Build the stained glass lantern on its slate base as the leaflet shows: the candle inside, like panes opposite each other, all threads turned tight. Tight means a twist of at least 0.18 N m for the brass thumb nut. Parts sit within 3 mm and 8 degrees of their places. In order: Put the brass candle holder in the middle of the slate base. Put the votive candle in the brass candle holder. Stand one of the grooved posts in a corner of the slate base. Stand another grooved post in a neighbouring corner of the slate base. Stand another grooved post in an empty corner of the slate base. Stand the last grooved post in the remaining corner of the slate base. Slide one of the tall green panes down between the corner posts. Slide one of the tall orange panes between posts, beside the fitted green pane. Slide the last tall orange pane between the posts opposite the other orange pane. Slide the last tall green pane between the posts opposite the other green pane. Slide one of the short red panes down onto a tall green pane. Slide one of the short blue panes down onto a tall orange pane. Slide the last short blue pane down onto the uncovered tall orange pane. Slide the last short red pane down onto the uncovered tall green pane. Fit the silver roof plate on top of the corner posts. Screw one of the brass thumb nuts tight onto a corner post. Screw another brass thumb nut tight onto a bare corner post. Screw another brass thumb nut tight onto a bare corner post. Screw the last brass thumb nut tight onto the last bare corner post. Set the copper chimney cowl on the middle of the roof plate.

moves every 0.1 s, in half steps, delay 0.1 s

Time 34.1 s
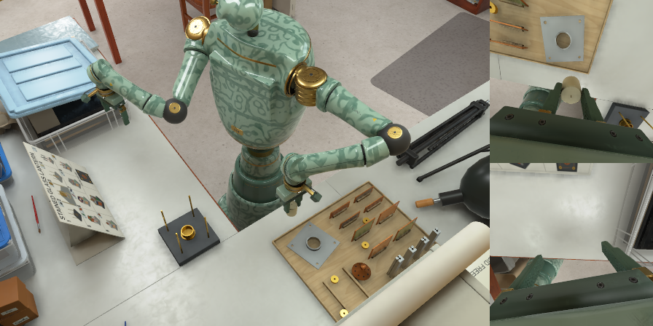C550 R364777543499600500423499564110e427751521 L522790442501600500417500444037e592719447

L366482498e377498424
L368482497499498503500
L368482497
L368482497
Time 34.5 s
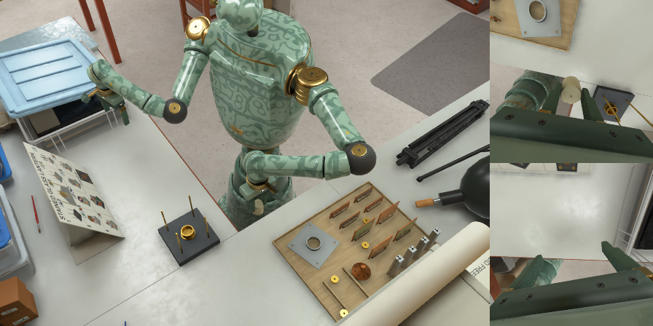C550 R364778543499600500423499564110e427751521 L493787442500600500418500443037e564719433

L368482497
L366484498
L366484498
L367482495
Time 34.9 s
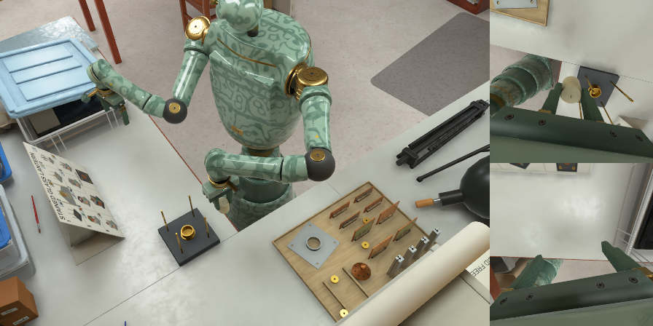C550 R364778543499600500423499564110e427751521 L464783442500600501418501443037e535719431

L371482495
L384488496
L403496495
L441510494
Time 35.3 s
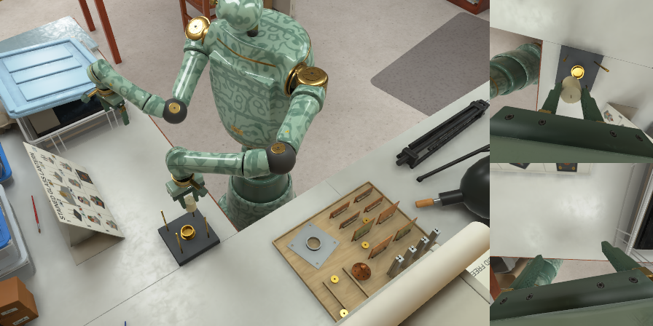C550 R364778543499600500423499564110e427751521 L439781442500600501418501443037e511719438

L477524494
L497524495498500501500
L503514498
L502506499
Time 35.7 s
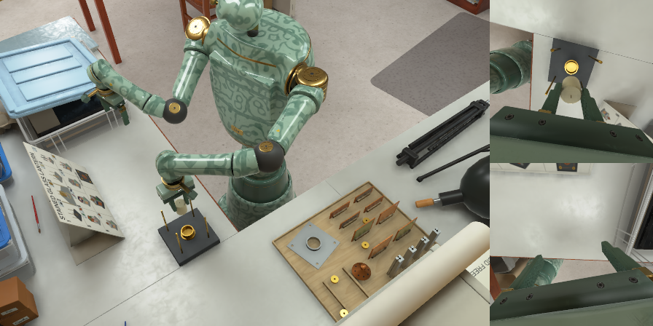C550 R364778543499600500423499564110e427751521 L436785441500600500418500443037e508721440

hold
hold
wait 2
L502520499
L503544498
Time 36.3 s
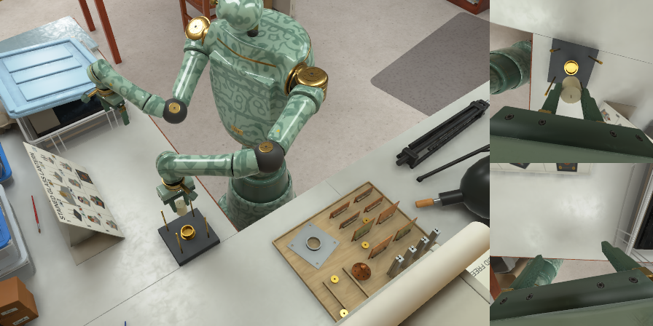C550 R364778543499600500423499564110e427751521 L436786441500600500418500443037e508722440

L502566499
L500580500
L500584500
L501578502
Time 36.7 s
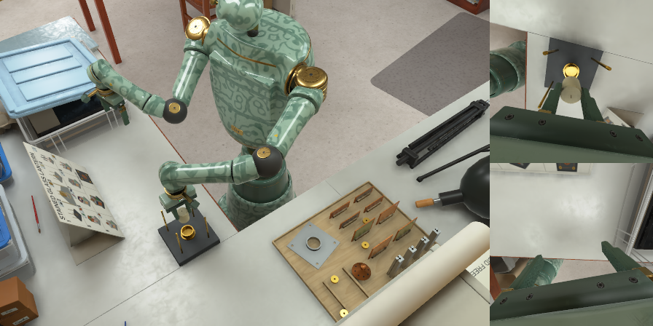C550 R364778543499600500423499564110e427751521 L436801441500600501418501443037e507732443

L501558502
L501538502
L500520500
L500510500
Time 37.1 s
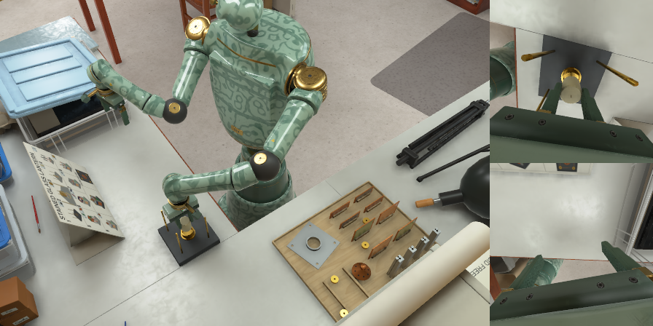C550 R364778543499600500423499564110e427751521 L436813441500600500418500443037e506737445

hold
L501500502
hold
hold
hold
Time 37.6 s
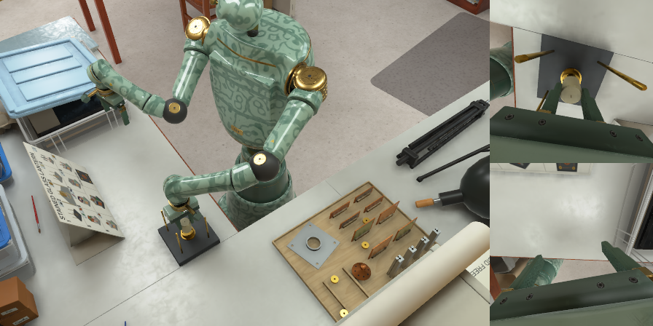C550 R364778543499600500423499564110e427751521 L436814441500600500418500443037e506738445

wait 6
L501500502
L501506502
L500510500
L500510500
L501510502
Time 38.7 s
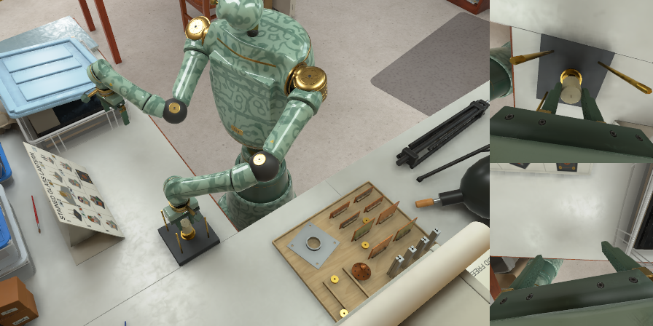C550 R364778543499600500423499564110e427751521 L436815441500600500418500443037e505739446

L501510502
L501510502
L500510500
L500510500
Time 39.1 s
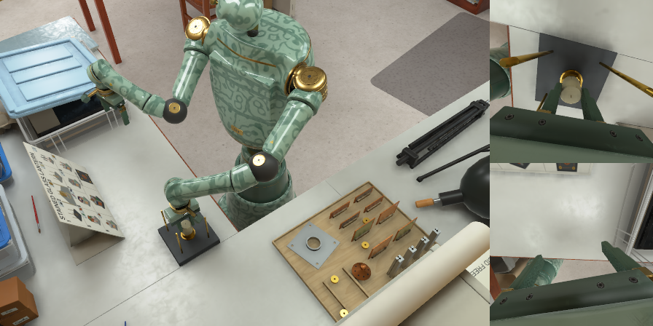C550 R364778543499600500423499564110e427751521 L436818441500600500418500443037e505740446

L501510502
L503510501
L502510499
L500510500
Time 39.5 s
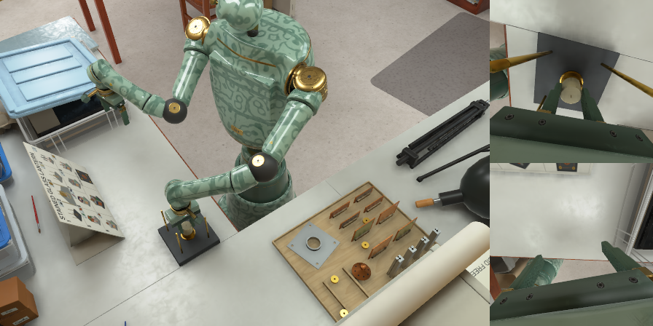C550 R364778543499600500423499564110e427751521 L436821441500600500418500443037e505742447

L501510502
L501508502
L500504500
hold
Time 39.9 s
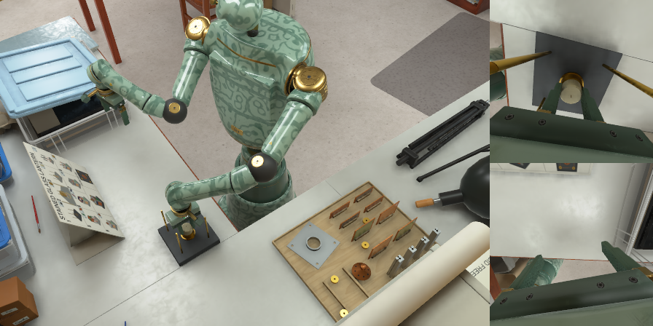C550 R364778543499600500423499564110e427751521 L436822441500600500418500443037e504743448

hold
L501500502500500500516
hold
hold
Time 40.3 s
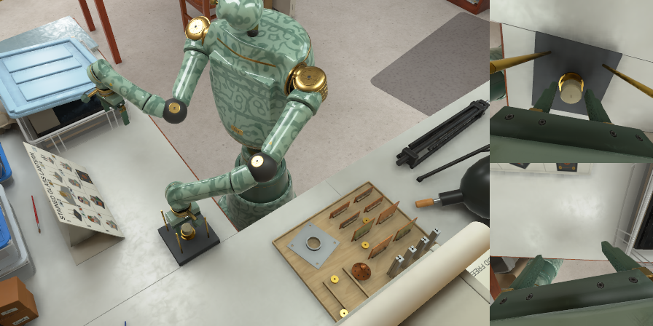C550 R364778543499600500423499564110e427751521 L436823441500600500418500443053e504743448

hold
L500480500
L500462500
L500450500
L501446502
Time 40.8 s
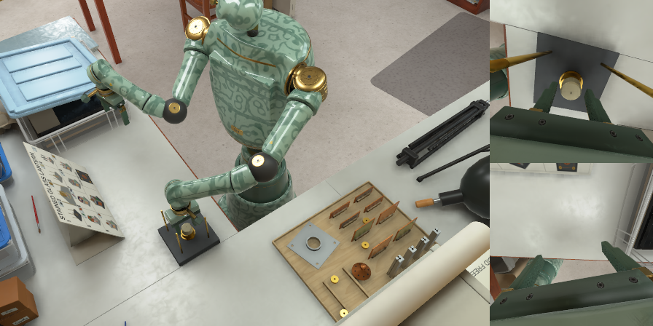C550 R364778543499600500423499564110e427751521 L436817441500600500418500443053e505739446

L501444502
L502444499
L500446500
L500444500
